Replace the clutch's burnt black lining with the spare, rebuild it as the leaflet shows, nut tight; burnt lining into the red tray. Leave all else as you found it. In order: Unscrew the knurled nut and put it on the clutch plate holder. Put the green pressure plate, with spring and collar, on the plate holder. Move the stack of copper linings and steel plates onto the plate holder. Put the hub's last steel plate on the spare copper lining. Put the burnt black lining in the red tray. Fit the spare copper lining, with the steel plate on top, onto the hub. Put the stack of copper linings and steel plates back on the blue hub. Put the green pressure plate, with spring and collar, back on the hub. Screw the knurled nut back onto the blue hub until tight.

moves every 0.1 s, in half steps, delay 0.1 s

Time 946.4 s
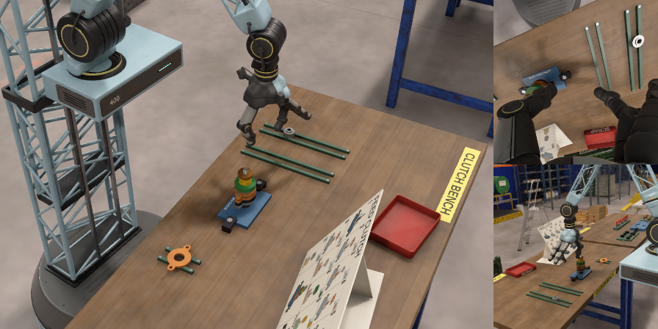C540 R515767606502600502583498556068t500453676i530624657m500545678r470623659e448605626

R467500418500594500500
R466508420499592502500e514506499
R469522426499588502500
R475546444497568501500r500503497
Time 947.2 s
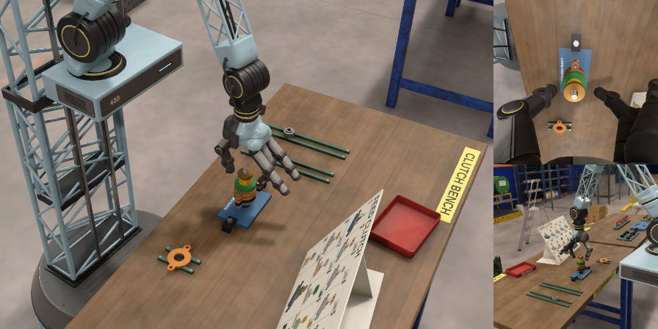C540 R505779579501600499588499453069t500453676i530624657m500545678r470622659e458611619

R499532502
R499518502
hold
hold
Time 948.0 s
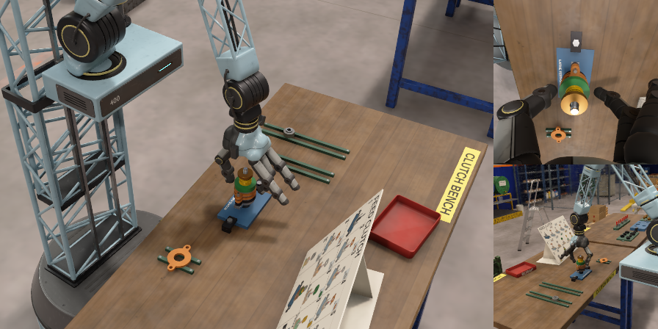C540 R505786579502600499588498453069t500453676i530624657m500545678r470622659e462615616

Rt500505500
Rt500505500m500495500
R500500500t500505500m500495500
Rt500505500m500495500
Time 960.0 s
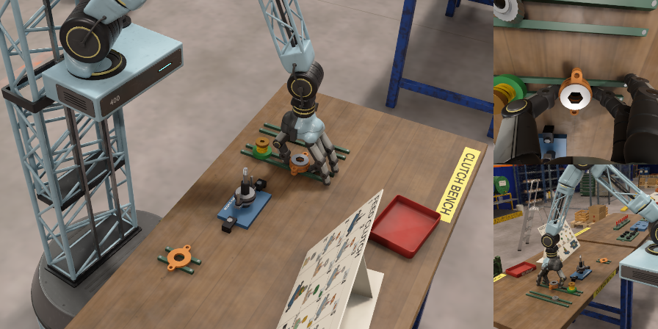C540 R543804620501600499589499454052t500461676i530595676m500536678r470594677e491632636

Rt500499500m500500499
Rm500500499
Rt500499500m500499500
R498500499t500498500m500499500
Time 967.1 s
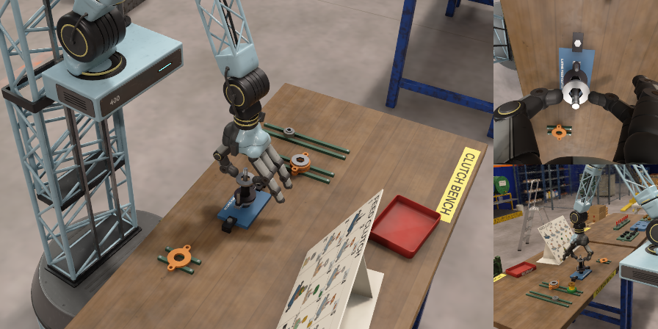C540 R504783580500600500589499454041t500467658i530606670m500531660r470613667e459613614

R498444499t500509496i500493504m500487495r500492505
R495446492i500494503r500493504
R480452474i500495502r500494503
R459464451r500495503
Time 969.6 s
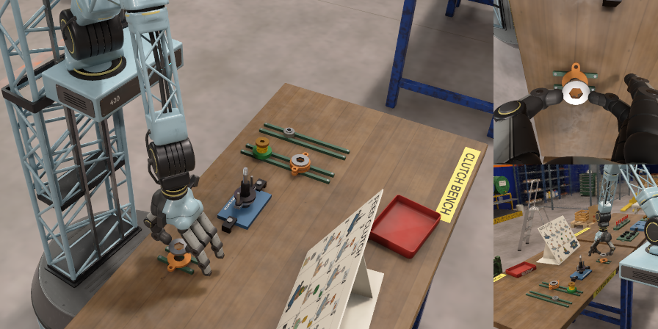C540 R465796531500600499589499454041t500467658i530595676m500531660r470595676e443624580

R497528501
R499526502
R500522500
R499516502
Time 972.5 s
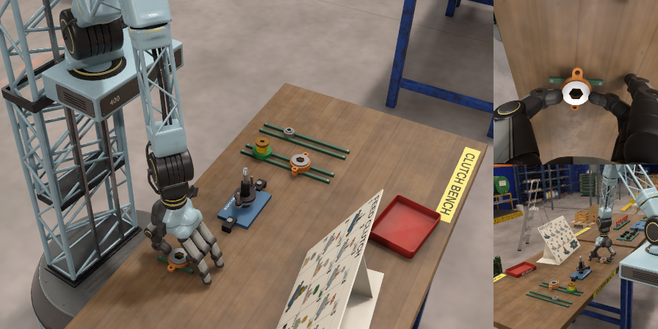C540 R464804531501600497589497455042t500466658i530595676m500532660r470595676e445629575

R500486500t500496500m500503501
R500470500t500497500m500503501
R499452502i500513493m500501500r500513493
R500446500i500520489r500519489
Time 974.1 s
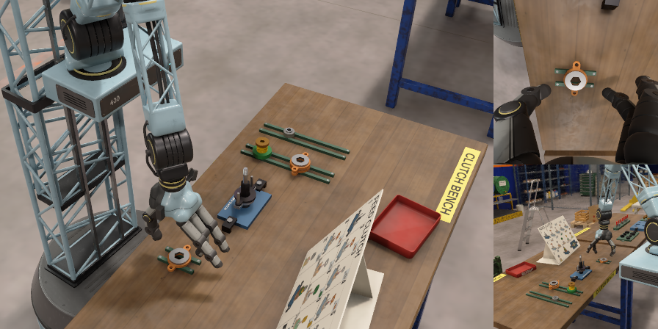C540 R464791531501600497589497455114t500433678i530606671m500570679r470625657e441620584

Rm500513499
hold
hold
R512496512t500500499i500498500m500498499
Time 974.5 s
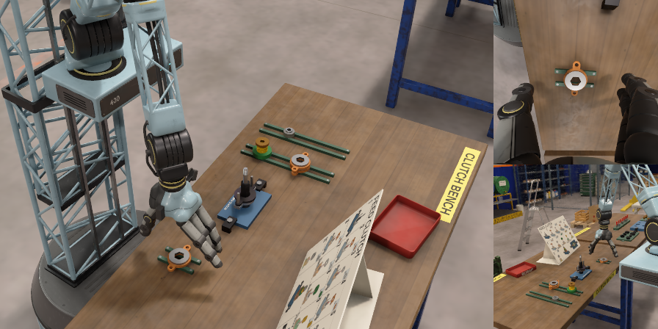C540 R464791531501600497589497455152t500408676i530591678m500591678r470625657e441620584

R524490526t500504500i500494501m500494500
R538484546502500501500t500508500i500492500m500492500
R549482559t500510500i500490500m500491500
R563476574t500510499i500490499m500490499
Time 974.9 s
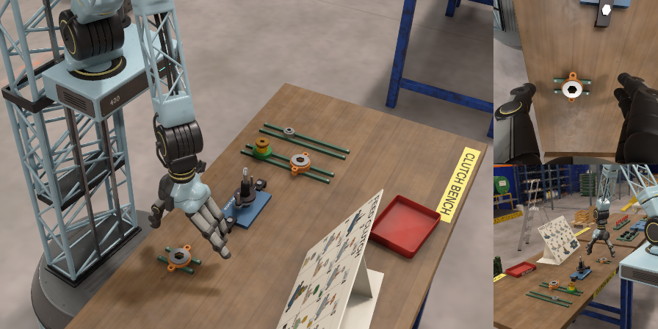C540 R470789538501600497589498455145t500414676i530583679m500583679r470625657e443619588

R573472585500502500500t500509499i500490499m500490499
R576472591503502499500t500507500i500490500m500490500
R576472591t500506500i500490500m500490500
R575472589t500507500i500489500m500489500
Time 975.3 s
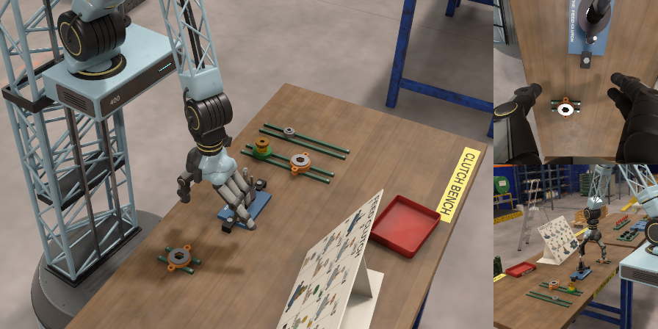C540 R486783557501600498589498454122t500425676i530570678m500570678r470625657e450614602

R575474589t500507500i500489500m500489500
R567494579503502499500t500508499i500489500m500489500
R554520562t500508499i500489500m500489500
R531546534t500509500i500489500m500489500
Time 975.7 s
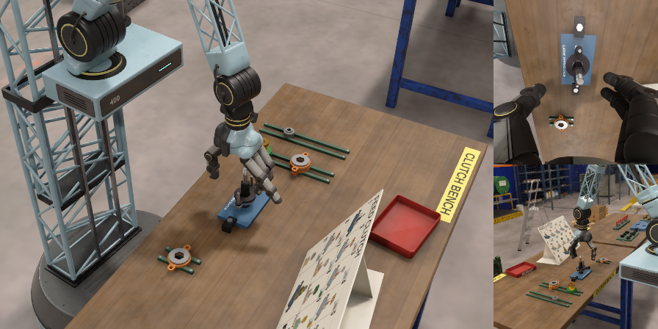C540 R499779573501600498588498453103t500432676i530558678m500558678r470625657e455611615

R511558513t500509500i500495500m500489500
R499554502t500510500i500495500m500495500
R498542499t500510500i500495500m500496500
R500532500t500510500
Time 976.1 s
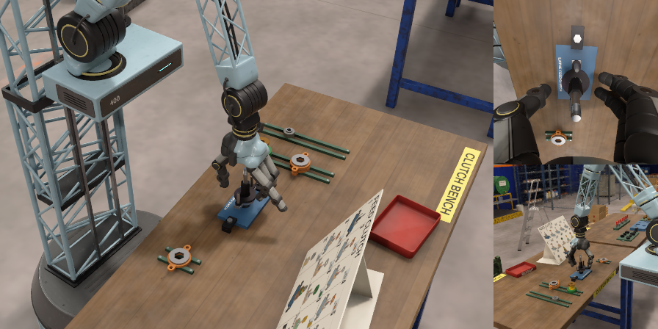C540 R503791578501600499588499453079t500443676i530548678m500546678r470625657e464617612

R499526502t500501500i500499500m500499500
R498516499t500503500i500496500m500496500r500498502
Rt500501500i500499500m500499500r500500501
Rt500505500
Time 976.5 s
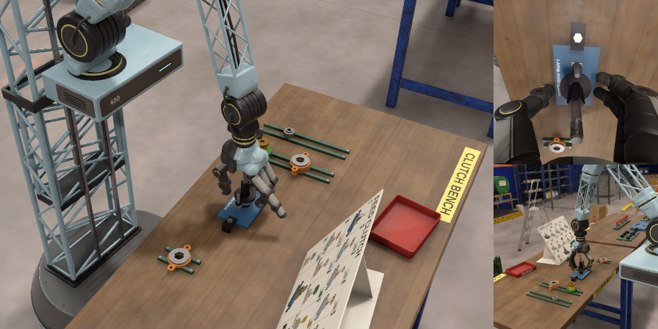C540 R503796578501600499588499453071t500449676i530544678m500543678r470624657e467621608

R500498500t500502500i500499500m500499500
Rt500506499i500496499m500496499r500498502
Rt500502500i500501500m500501500r500501499
Rt500502500
hold
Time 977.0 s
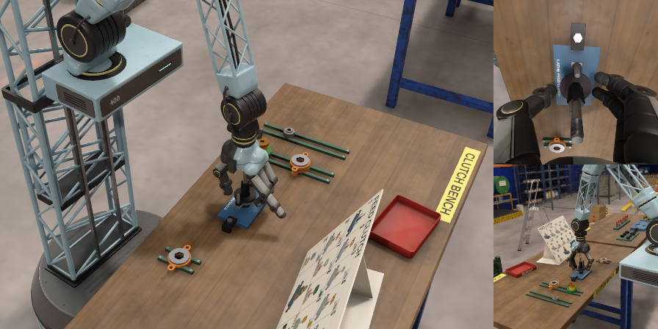C540 R503796578501600499588498453065t500453676i530542678m500542678r470623658e467621608

Rt500502500i500498500m500498500
R500500500500498500500t500505500i500495500m500495500
hold
Rt500505500i500495500m500495500
Rt500505500i500495500m500495500
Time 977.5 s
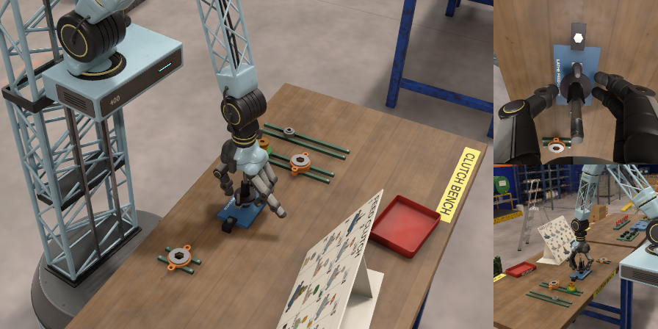C540 R503796578501600499589498454060t500457676i530540678m500540678r470623658e467621608

Rt500505500i500495500m500495500
Rt500505500i500495500m500495500
Rt500500501i500495500m500499500
Rt500499500i500495500m500501500
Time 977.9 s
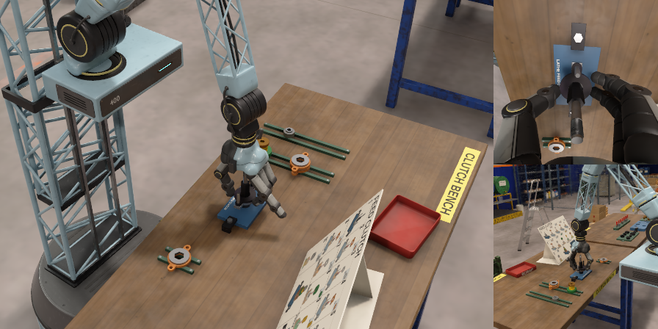C540 R503796578501600499589498454051t500461676i530534678m500536678r470623658e467621608

Ri500495500
Ri500495500
Rt500504499i500499499m500497499r500501499
Rt500509499i500497499m500494499r500498501
Rt500513497i500493498m500491498r500494505
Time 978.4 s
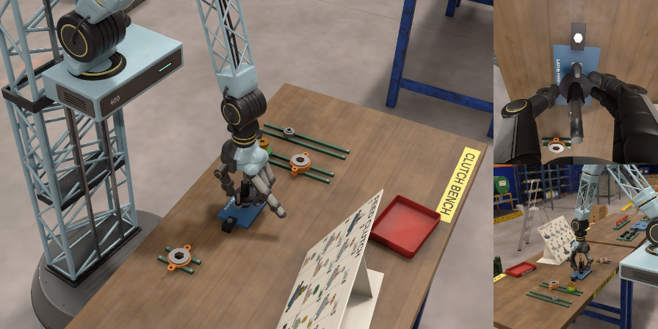C540 R503796578501600499589498454053t500460676i530530678m500536678r470623659e467621608

Rt500512497i500492498m500491498r500492506
Rt500512497i500491498m500490498r500494505
R500498500r500496503
R500488500r500498501
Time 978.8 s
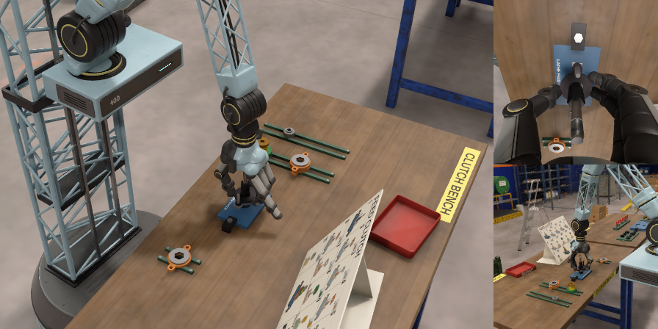C540 R503796578501600499589498454049t500463675i530530678m500535678r470612667e467621608

R500476500
R500464500
R500454500m500490498r500495503
R500446500
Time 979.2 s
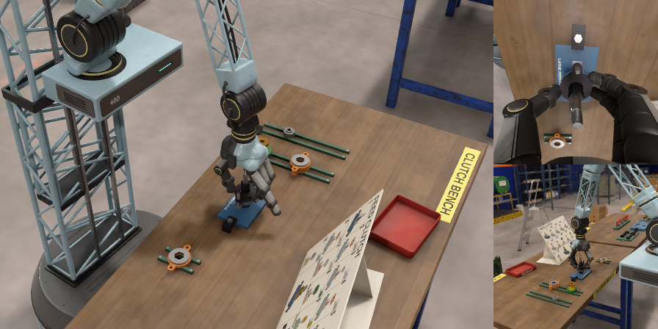C540 R503792578501600499589498454049t500463675i530529678m500535678r470609670e464618611

R502444501r500494503
R502444501
R500442500r500496502
R501442498r500495502
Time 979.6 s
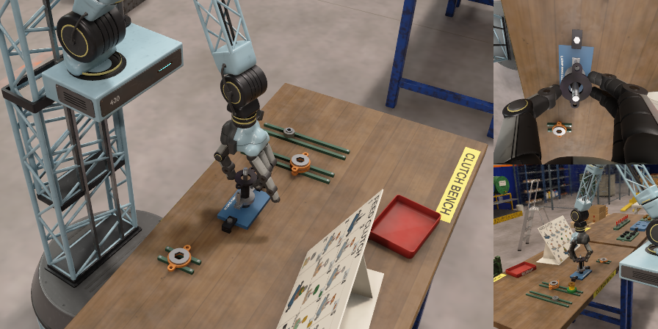C540 R503780578502600499589498454049t500463675i530529678m500535678r470602673e456611617

R505444499500496500500
R532454498500484500500r500496502
R562468497500468500500r500497501
R593492497501452503500e542522488
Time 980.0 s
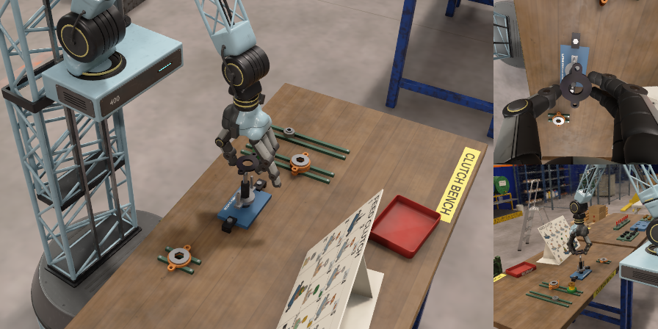C540 R506768578502600499591498458049t500463675i530529678m500535678r470597675e450607621

R613512497501442503500
R621520495500438500500
R621520495501436498500
R620520494501436498500
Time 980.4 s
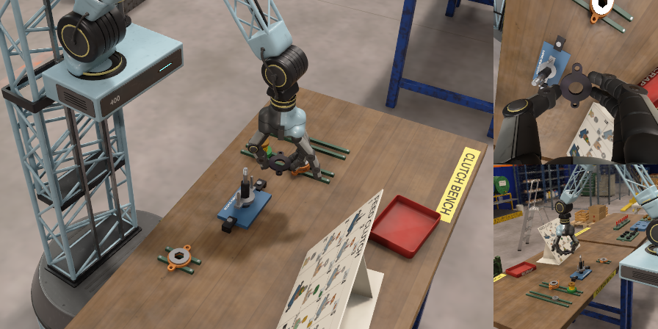C540 R529769577501600500600499498049t500463675i530529678m500535678r470594676e461614616

R621520495499438497500
R621520495499440497500
R620520494499442497500
R619526487501446498500
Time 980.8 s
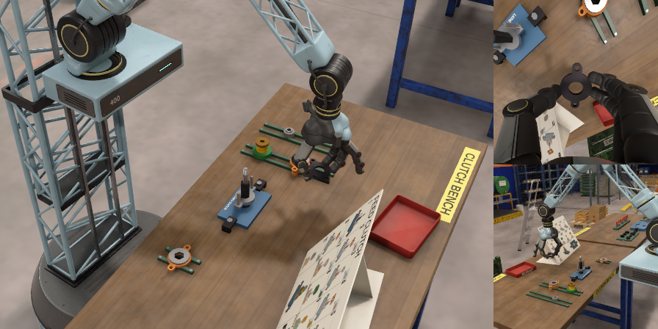C540 R555773576500600501590499544049t500463675i530529678m500535678r470594676e475626608

R618530481501454498500
R616534473499462497500
R612534468499470497500
R605538464499480497500
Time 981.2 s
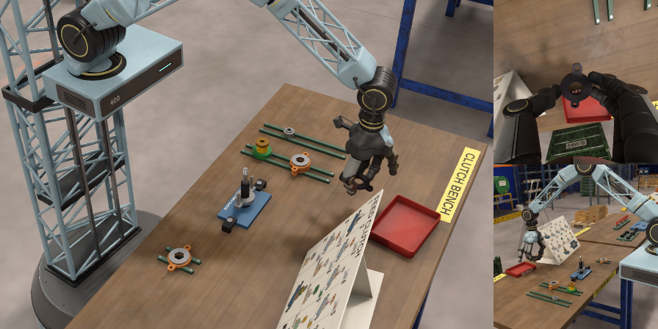C540 R580779572500600502569499573049t500463675i530529678m500535678r470594676e489645600

R596540459499488497500e564604494
R582536463499494497500
R568530468
R548522473498500496500
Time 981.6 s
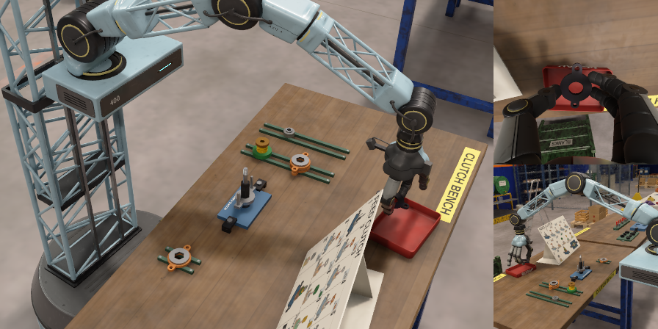C540 R601787565500600503560498580049t500463675i530529678m500535678r470594676e502668597

R532516482
R517506491
hold
hold
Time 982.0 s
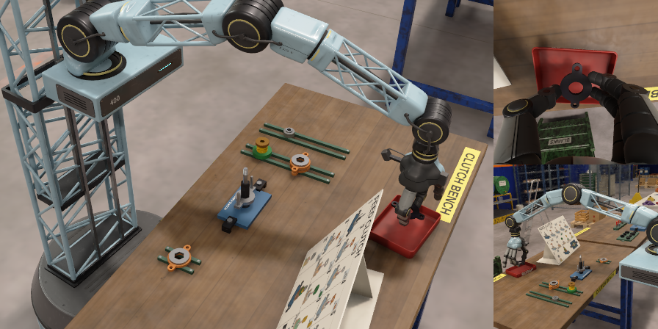C540 R609791561501600502560498580049t500463675i530529678m500535678r470594676e507680596

hold
R503516502
R508534502
R508548502
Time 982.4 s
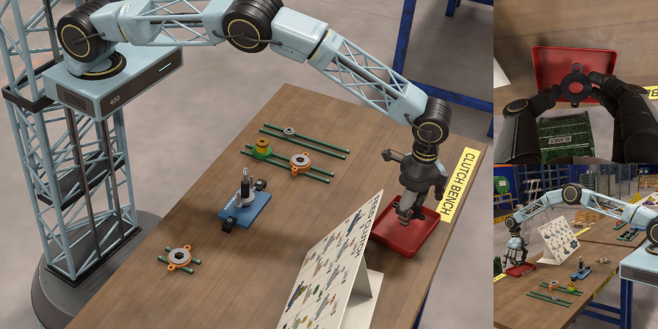C540 R609792560501600501560498580049t500463675i530529678m500535678r470594676e507680596

R506550501
R502542501
R500530500
R498514499
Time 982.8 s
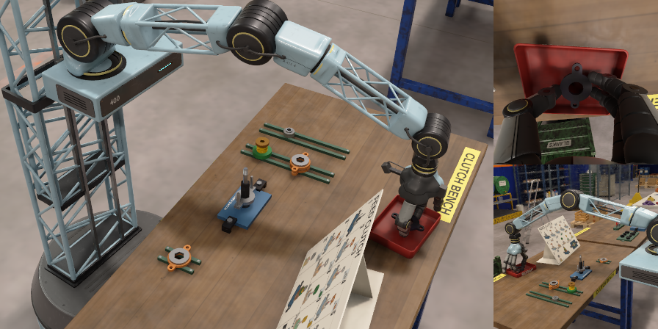C540 R611802561501600502560498580049t500463675i530529678m500535678r470594676e510688596

hold
R499508502500500500500
hold
R500500500
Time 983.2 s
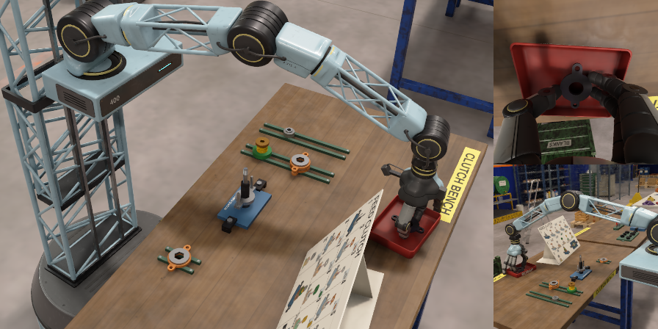C540 R611803561501600501560499580049t500463675i530529678m500535678r470594676e510689596

hold
hold
hold
R498504499t500510498i500493498m500492498
R497508501500498500500t500504499i500497499m500496499
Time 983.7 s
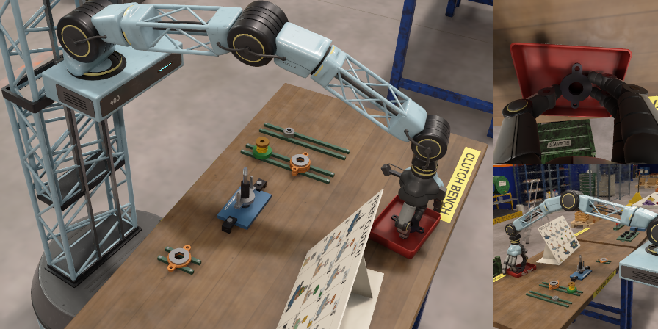C540 R611803561501600501560499580049t500463675i530529678m500535678r470594676e510689596

Rt500499500i500501500m500501500
hold
Rt500499500i500501500m500501500
R500506500t500499500i500501500m500501500
R500496500t500497500i500503500m500502500
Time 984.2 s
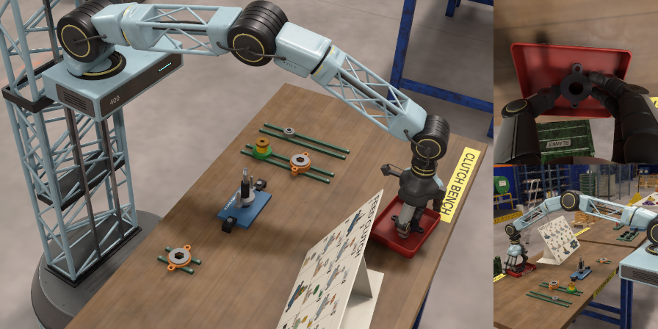C540 R611803561501600501559499581052t500462675i530531678m500537678r470594676e510688596

R500482500t500493500i500508500m500507500r500507497
R498462499t500490500i500514500m500509500r500516491
R498448499t500494500i500510500m500506500r500517491
R500444500m500502500r500516490
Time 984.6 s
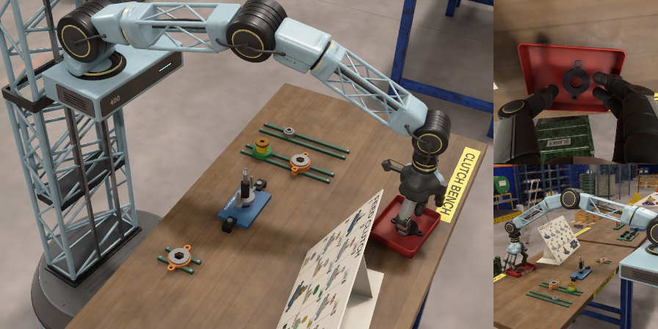C540 R610798561501600501559499581066t500455675i530541678m500544678r470605671e509686596

R500450500r500514490
R500462500t500500501r500511491
R500474500
R500488500r500504497
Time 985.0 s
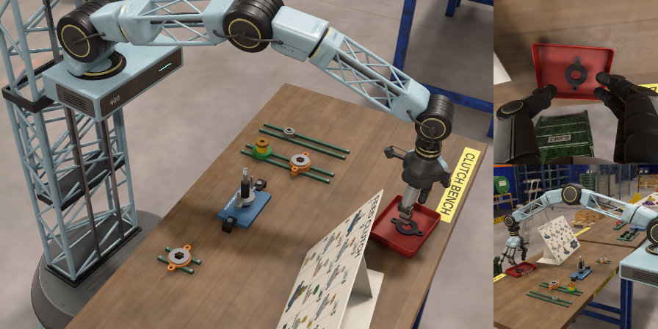C540 R611788561501600501559499581068t500453676i530544678m500544678r470622659e507680597

hold
hold
hold
Rt500498501i500505501m500502501
Rt500487504i500521502m500513504
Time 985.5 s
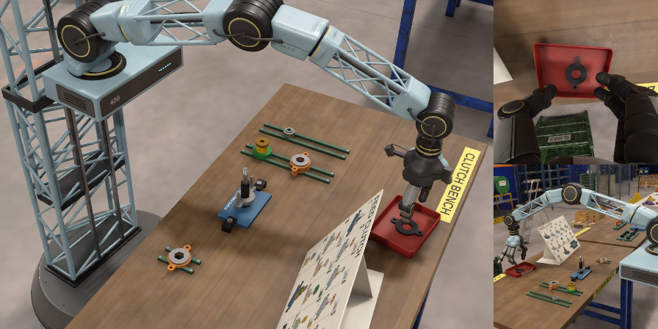C540 R611787561501600501559499581068t500453676i530544678m500544678r470625657e507679597

Rt500470504i500546499m500529504
Rt500461500i500564486m500538500
Ri500550482m500531496
Ri500528485m500518496
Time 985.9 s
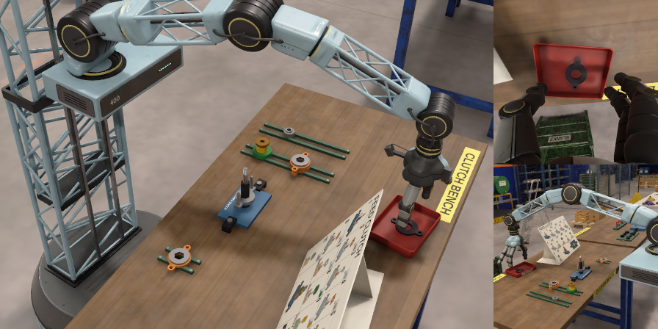C540 R611787561501600501559499581109t500434680i530578680m500566682r470624657e507679597

Rt500489496i500515489
Rt500494497i500510492
hold
R499490502t500502499m500496500
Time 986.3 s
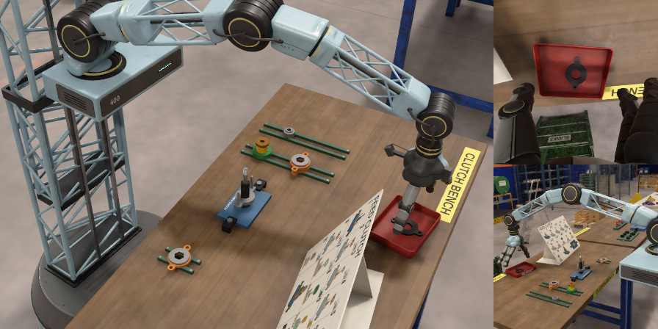C540 R611787561501600501559499581152t500409676i530622660m500591678r470624657e507679597

R497474501t500506500m500493500
R485456498500504500500t500509500m500491500
R464442498500512500500t500510500m500490500
R438444496500522500500t500510500m500490500
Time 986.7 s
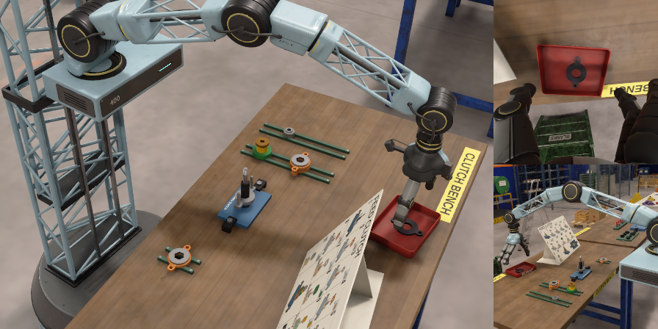C540 R609782561501600501560499580146t500414676i530624657m500583679r470624657e506675597

R414458493502530501500t500508500m500490500
R397474490502534501500t500507500m500490500
R387478491502538501500t500506500m500490500
R380476492502540501500t500506499m500490499
